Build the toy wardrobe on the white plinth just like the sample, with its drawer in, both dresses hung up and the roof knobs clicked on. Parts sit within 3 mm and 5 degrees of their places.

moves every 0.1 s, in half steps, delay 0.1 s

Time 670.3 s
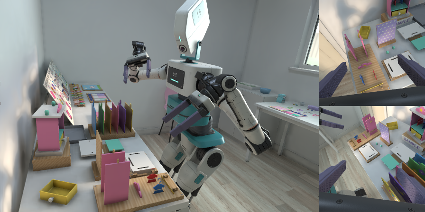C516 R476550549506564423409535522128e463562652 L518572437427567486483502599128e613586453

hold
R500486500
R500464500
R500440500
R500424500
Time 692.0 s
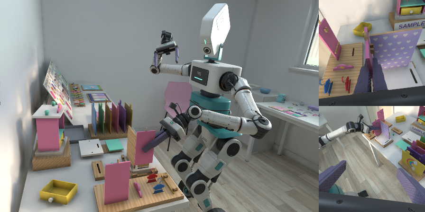C516 R517530592503564423410535525128e501547686 L496605451424555466459500591005e622577474

L500516500
L501516498
L500518500
L498514499
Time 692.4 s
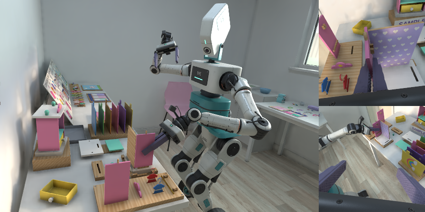C516 R517530592503564423410535525128e501547686 L496609451424556466459500591005e622579475

L500506500
hold
hold
L500502500500500500519
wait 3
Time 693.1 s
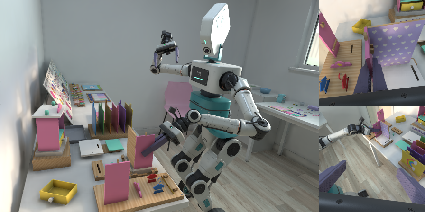C516 R517530592503564423410535525128e501547686 L496610451424556466459500591005e622579476

hold
hold
hold
hold
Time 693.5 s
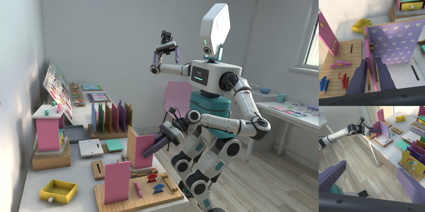C516 R517530592503564423410535525128e501547686 L496610451424556466459500591024e622580476

L516492506
L535482515
L547476520
L548476521e549446487
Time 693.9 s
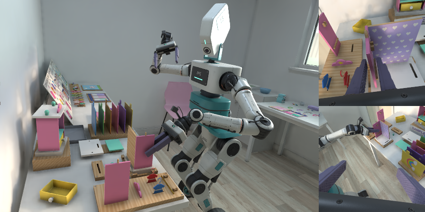C516 R517530592503564423410535525128e501547686 L500608452424555466459500591024e626577475

L545474521e543440487
L539470519
L524460513
L510446506
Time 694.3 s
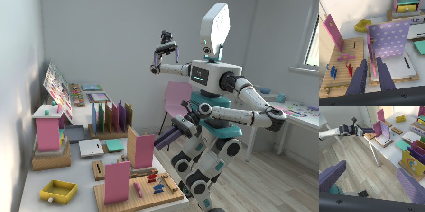C516 R517530592504564423410535525128e501547686 L509603456424555465459500591024e636565472

L503432500
L501428498e496444489
L500438500
L500458500
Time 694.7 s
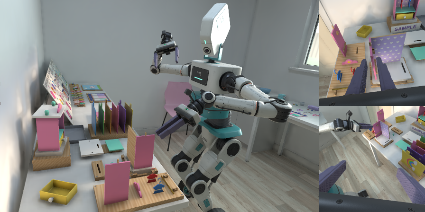C516 R517530592503564423410535525128e501547686 L511588457424555466459500591024e636554470

L500478500
hold
hold
hold
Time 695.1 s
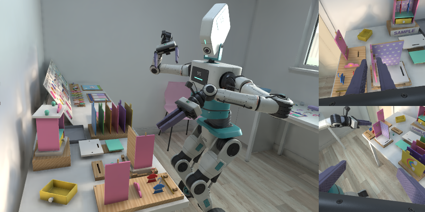C516 R517530592503564423410535525128e501547686 L511582458424556466459500591024e636551470

hold
B500500501
B500500511
B500500527
L501500498 B500500538
L503500497 B500500537
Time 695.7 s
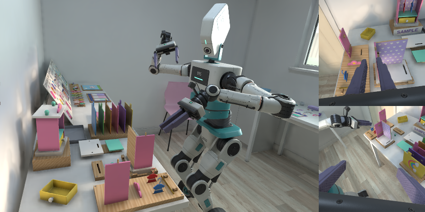C516 R517530589506564423409535522128e498547682 L517582454426556463455500589024e641551471

B500500524
L499500502 B503500509
L496500502 B512500505
B525500509
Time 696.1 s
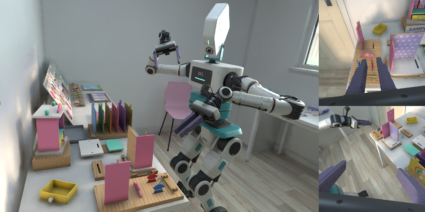C516 R519530582512564424407535514128e492547674 L529582448429555457449500586024e651552474

B538501516
B549501520
L501502498 B556501524
B560501526
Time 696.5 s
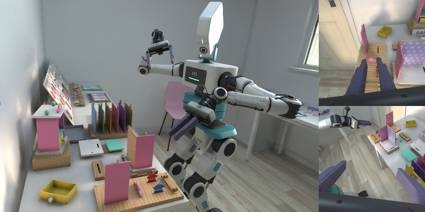C516 R506530571515564425407535511128e476547662 L521582437431555454445500583024e643551469

B562501526
B560502525
B555502524
B547501521
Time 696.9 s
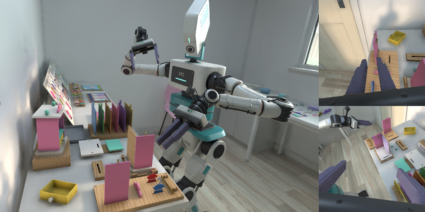C516 R485530551521564426406535503128e448547638 L511583419435556449438500579024e630552460

B538500516
L499496502 B526500511
B513500506
hold
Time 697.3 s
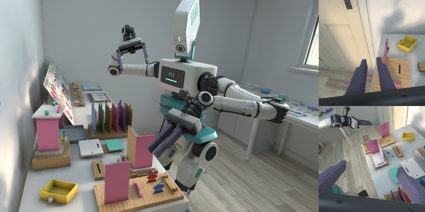C516 R472530536525564428406535498128e431547622 L505583406437556446434500576024e622551453

L503498503
hold
hold
hold
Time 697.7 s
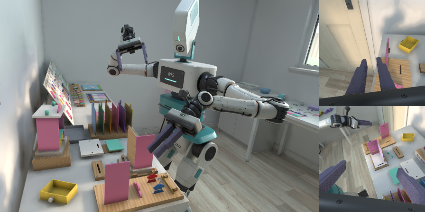C516 R473530536525564428406535498128e430547621 L506582405437556445434500575024e622551453

hold
L489490498495502506500
L476482495489506512500
L464482490488508514500e488514495
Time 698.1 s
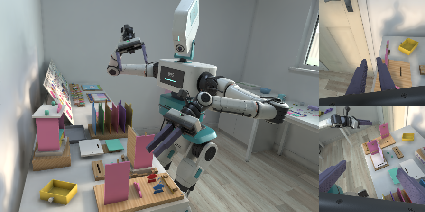C516 R472530536525564428406535498128e430547621 L505582405436554445435500576024e622551453

L458486487491508513500
L454488489494508510500
L454498489503512497500
L454502492510516485500
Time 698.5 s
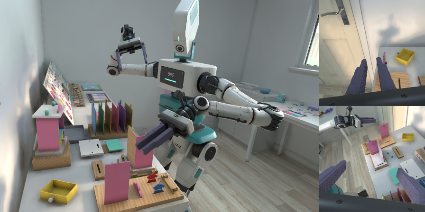C516 R472530536525564428406535498128e430547621 L495579402428544446440500580024e618559452

L457504494514516478500
L463506497515514473500
L467506498517512472500
L470508498518510470500
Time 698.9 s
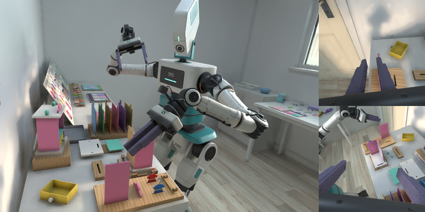C516 R472530536525564428406535498128e430547621 L486580401432562460450500586024e601566446

L473508498516508469500e405482481
L476508497516506469500e407472485
L479508497516506469500
L481510497515506468500
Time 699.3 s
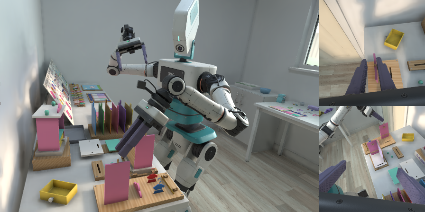C516 R472530536525564428406535498128e430547621 L480582401445579472455500589024e580563442

L484508497514504469500
L484508497512504471500
L489506498510502477500
L493504499507502483500
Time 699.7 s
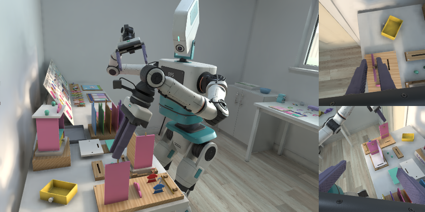C516 R472530536525564428406535498128e430547621 L476584400466593485459500591024e560555443

hold
L498500499
hold
hold
hold
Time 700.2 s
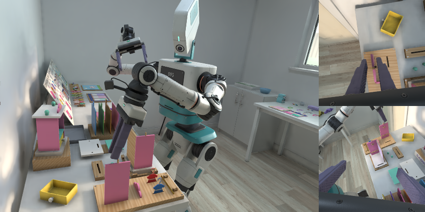C516 R472530536525564428406535498128e430547621 L475584400471595488460500592024e553550444

hold
L498518499
L496536499
L496544499500500497500
L494544498
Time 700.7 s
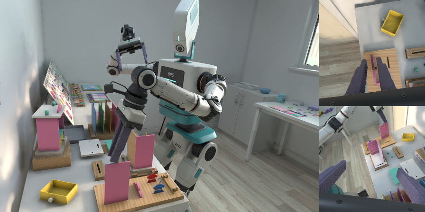C516 R472530536525564428406535498128e430547621 L475588400471595488460500591024e554552444

L494538498
L494530498
L496524499
L497520500
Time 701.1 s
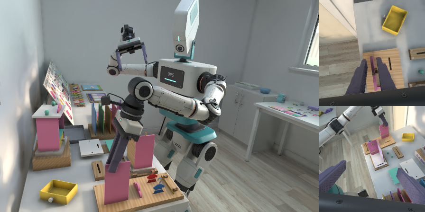C516 R472530536525564428406535498128e430547621 L474595399473595487460500591024e553556445

L498510499
hold
L500500500
L500500500500498500476
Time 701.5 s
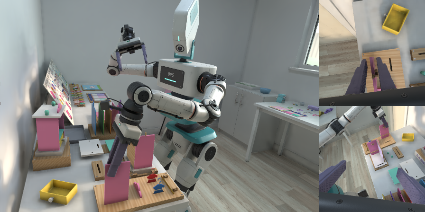C516 R472530536525564428406535498128e430547621 L474599399472595487460500591024e553557445

hold
hold
hold
hold
